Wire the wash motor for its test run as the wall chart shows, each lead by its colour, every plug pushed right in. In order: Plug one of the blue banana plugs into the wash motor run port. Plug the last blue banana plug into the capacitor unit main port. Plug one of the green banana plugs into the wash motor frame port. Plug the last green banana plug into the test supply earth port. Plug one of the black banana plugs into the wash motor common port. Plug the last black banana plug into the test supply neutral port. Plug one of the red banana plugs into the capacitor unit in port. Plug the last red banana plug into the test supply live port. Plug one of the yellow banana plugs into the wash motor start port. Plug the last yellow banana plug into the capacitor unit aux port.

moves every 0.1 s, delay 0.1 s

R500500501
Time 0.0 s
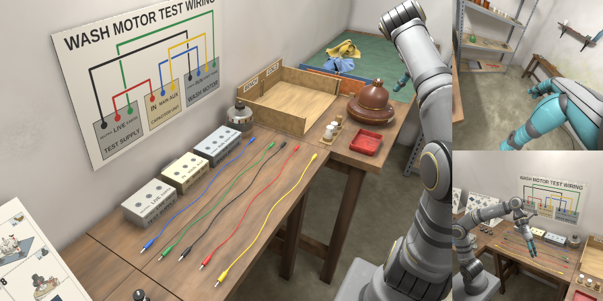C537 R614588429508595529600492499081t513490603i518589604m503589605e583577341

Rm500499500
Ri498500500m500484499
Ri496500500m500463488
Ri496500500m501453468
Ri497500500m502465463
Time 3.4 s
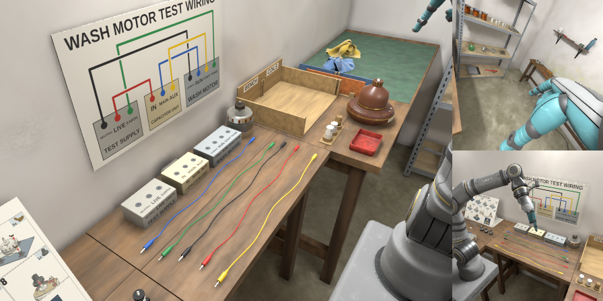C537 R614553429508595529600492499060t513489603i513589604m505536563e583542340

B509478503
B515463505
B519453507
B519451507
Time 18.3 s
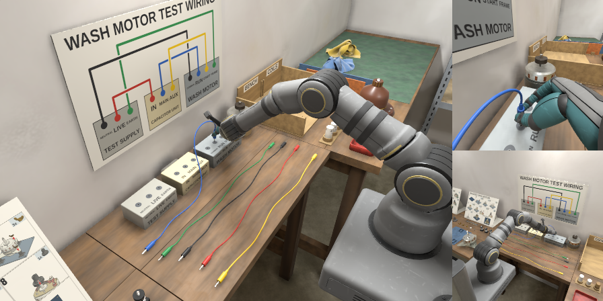C537 R492662493442572539557501582001t513530604i514549605m505538553e552582411

R500501500500500496500
R500502501
R500502501501500496500
R500504501
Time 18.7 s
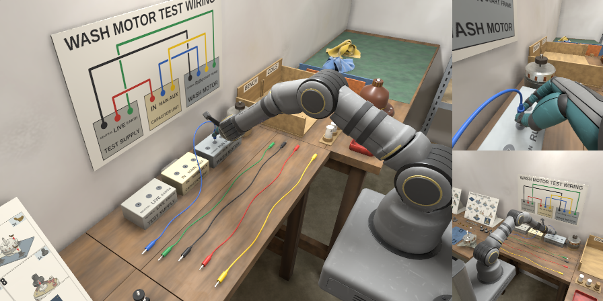C537 R492662493445574539557499582001t513530604i514549605m505538553e552583411

R500505500
hold
hold
hold
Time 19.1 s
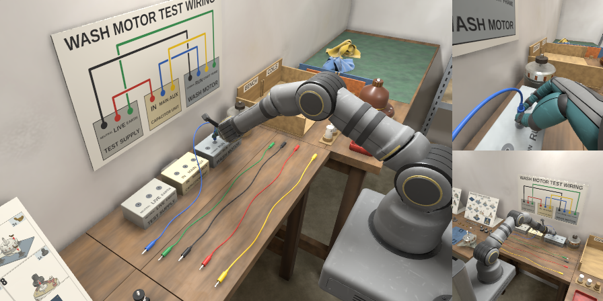C537 R492664493446574539557498582001t513530604i514549605m505538553e551584411

hold
Rt500504499i500496499
Rt499500500i500499500
Rt500499500i500501500
Rt500498500i500501500
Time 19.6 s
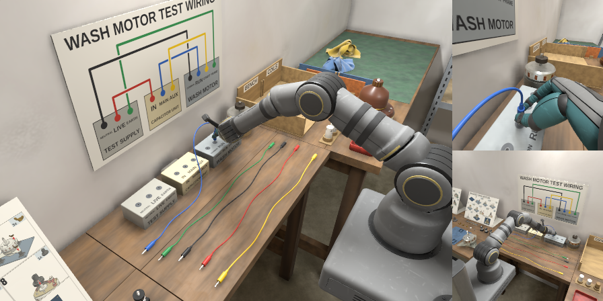C537 R492664493446574540557498582004t513528605i514551605m505538553e551584411

Ri500501500
Ri500501500
R500499501499500501500
R499497501499501502500t500499500m500500501
Rm500498503
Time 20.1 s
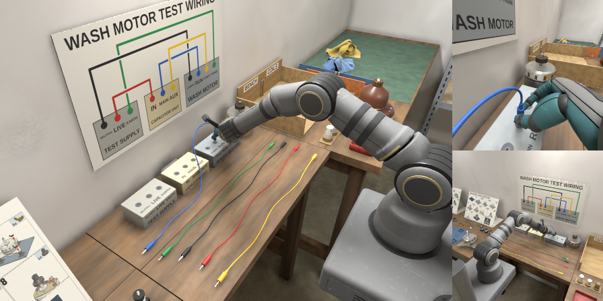C537 R492664493446574539557498582005t513527604i514552605m505538553e551584411

R499497501i499501500m500498504
Rm500500504
Rm500500504
hold
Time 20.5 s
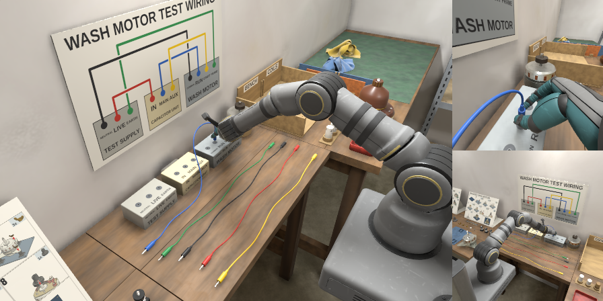C537 R492663494445574539558499582006t513526604i513553605m505536558e551584411

Rm500500502
Rm500500502
Rt499505500i500496500m500501503
hold
Rt500505500i501495500
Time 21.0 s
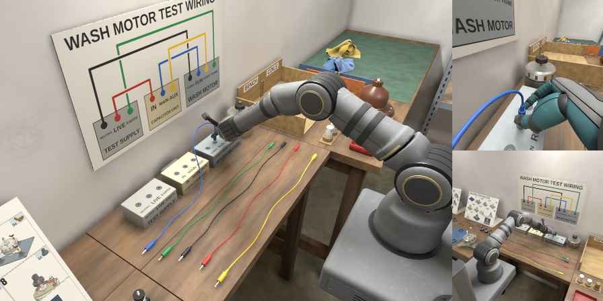C537 R492663494445574539558499582002t513529605i513551606m505537562e551584411

Rt501505498i501495498
Rt502516494i503484494m500500498
Rt503525488i505475488m500500497
Rt503527486i505474486
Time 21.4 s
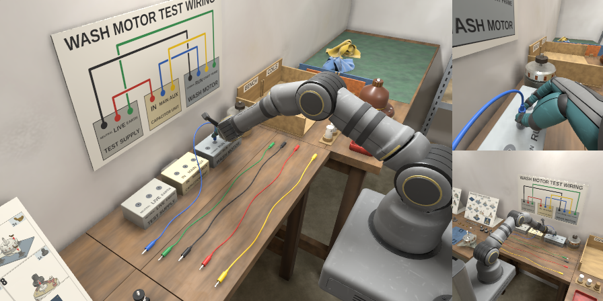C537 R492663494445574539558499582000t513531604i514549605m505537560e551584411

Rt503528486i505473485m500500497
hold
Rt504527487m500500497
R500501500
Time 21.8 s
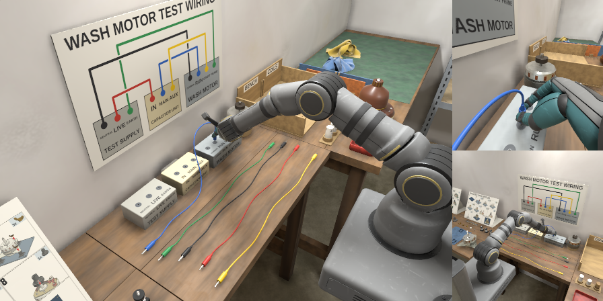C537 R492663494445574539558499582000t513531604i514549605m505537557e551584411

R500504500
R499507500m500500498
R499510500
R499512499
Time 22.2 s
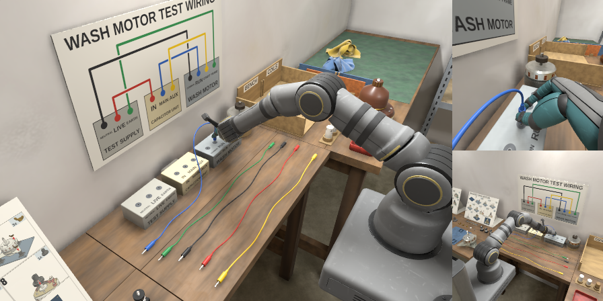C537 R491665494445574539558499582000t513531604i514549605m505537555e551585411

R499513499m500500498
R499512499
hold
hold
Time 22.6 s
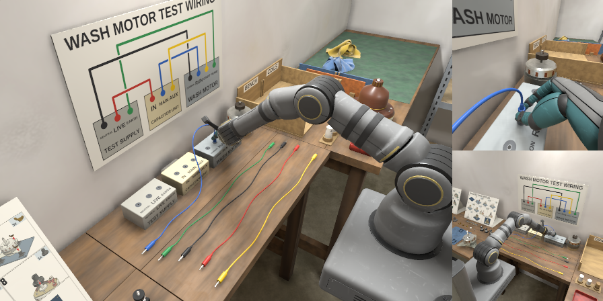C537 R491667493445573540558499582000t514531604i514549605m506537553e550587411

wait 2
R500503500t501514494i502486494
R500500500t499500500i500499500
Rt500499500i500501500
R501499500t500499500i500501500
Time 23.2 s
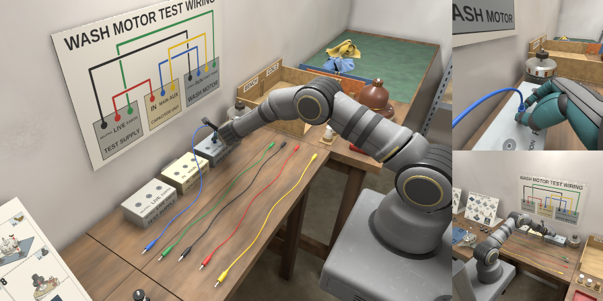C537 R491667493445574540558499582002t514529604i514551605m506537553e550587411

R505494497t500498500i500501500
R510485494t500498500i500502500
R514470488500500501500t499492500i499507500m500499503
R515458480502499502500t499493500m500499506
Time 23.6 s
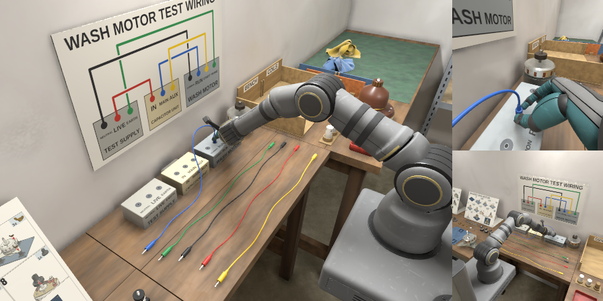C537 R493664492445574539558499582007t514526604i514554605m505537554e552582410

R508454462506498507500i499504500m500499506
R498458443511495513500m500500505
R486467427513490516500m500501504e505463463
R477475420514484516500m500500502
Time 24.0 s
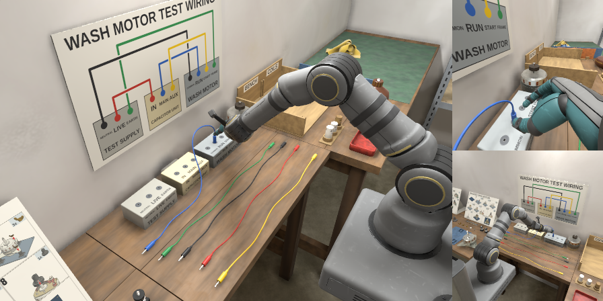C537 R494650478437564543554497584013t513521604i513558605m506536561e554568401

R470483419513475513500m500500502
R465489422512468509500
R462495426510463504500
R461498429509461501500
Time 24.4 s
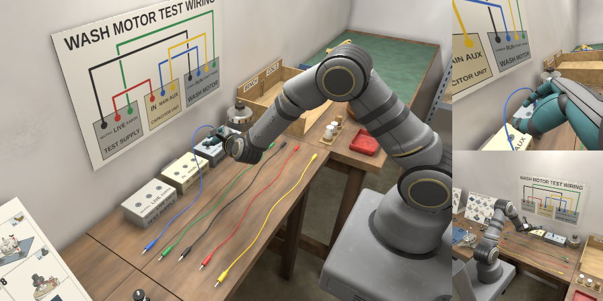C537 R482646452419552528525489596013t513521604i513558605m506536562e555563394

R462503433507459499500
R464506435505458498500
R467511440503458496500
R469515442501458495500
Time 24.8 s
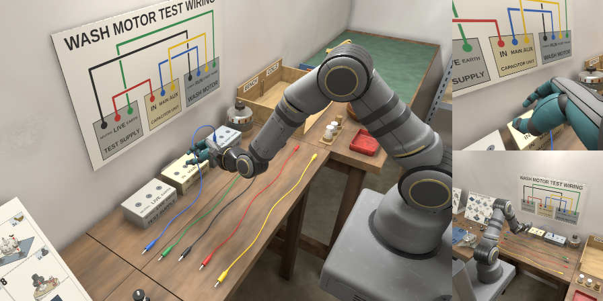C537 R471647434415552499489483598013t513521604i513558605m506536562e554563393

R471518445500458493500
R472521448498459492500
R474527451497459491500
R475534455497460491500
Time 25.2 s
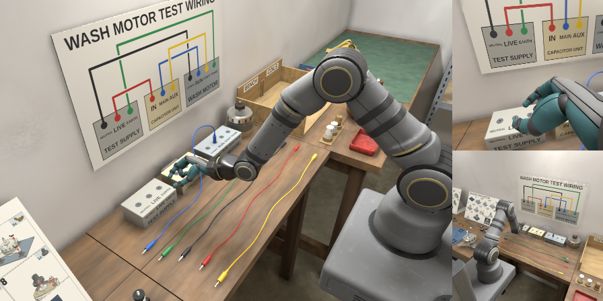C537 R462654414430559460443488582013t513521604i513558605m506536563e554567398

R479543464497463492500
R482548474497469493500
R488545484497477495500
R492536491498484496500
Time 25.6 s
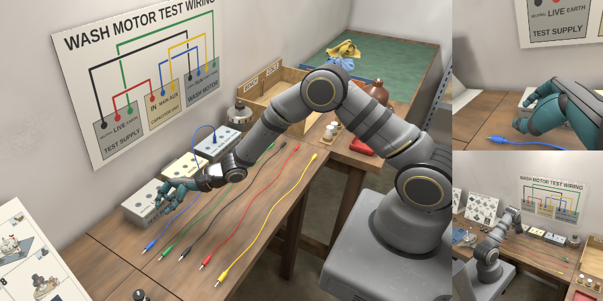C537 R457668405450561438420495560013t513521604i513558605m506536562e550580407

R496523497
R498512499
R500505501
hold
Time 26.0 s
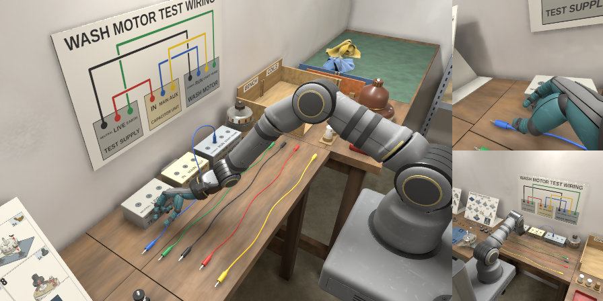C537 R456672404455561435417497555013t513521604i513558605m506536562e549586410

hold
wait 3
R497503495t500502500i500498500
R493508489t500508498i501492498m500500499
R488515480t500502500i500497500m500501500
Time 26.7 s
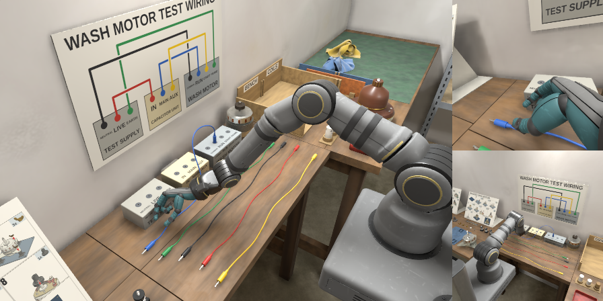C537 R455673403455562436417496555010t513523604i513555605m506536562e549587409

R484521475t500507498i500492498m500500498
R485524476t500498501i499503501m500500501
R488524479m500500501
R492521487
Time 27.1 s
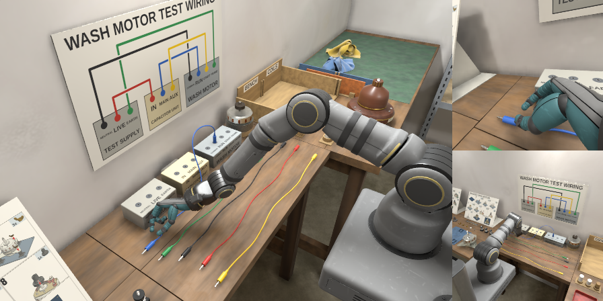C537 R451680396455562435417497555007t513525604i513554605m506536562e544594407

R495517492
R498511497
hold
Rt499499500
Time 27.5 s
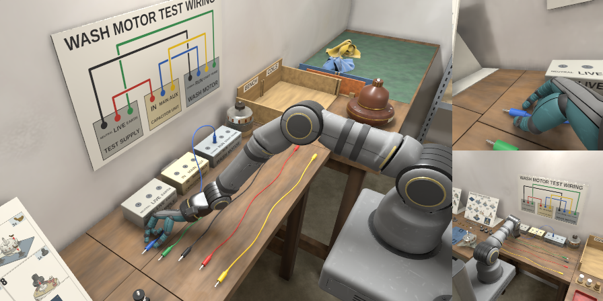C537 R449684394455561435417497555010t514524604i513555606m506537563e543598406

R500502500
R500502500500499500500
Rt497499500
hold
hold
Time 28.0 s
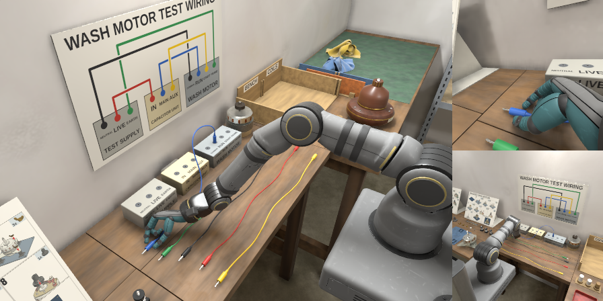C537 R449684394455561435416496555010t514524604i513555605m506537563e543598406

Rt496498500
Rt497501500i500497500
R500501499t498504500i500495500
R500500499i500494500
Rt498504500i500493500
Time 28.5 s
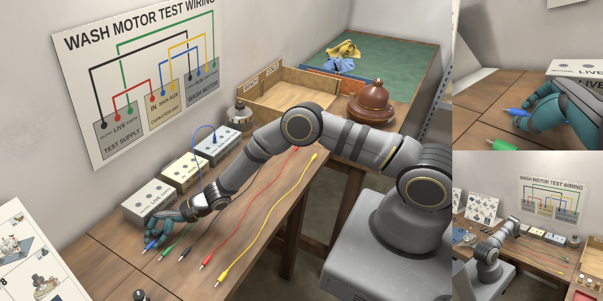C537 R449684394455561435416496555007t514525605i513553606m506537563e543598406

R501500500t499504500i501493500
Rt499504500i501493499
Rt499502500i501496499
Rt499505498i501493497m500500499
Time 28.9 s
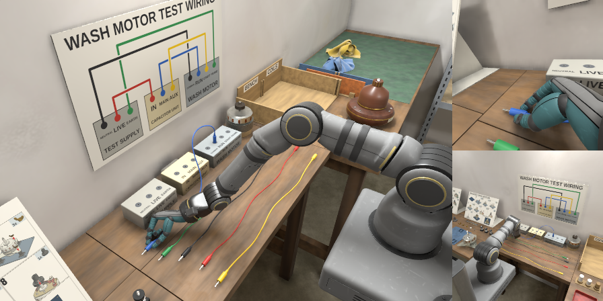C537 R449684394455561435416496555002t514527605i513548606m506537563e543598406

R500499500t499510497i502489496m500500497
R500494500
R501486501t499507498i501493498m500500497
R503474502503498501500t499504499i500495499m500500497
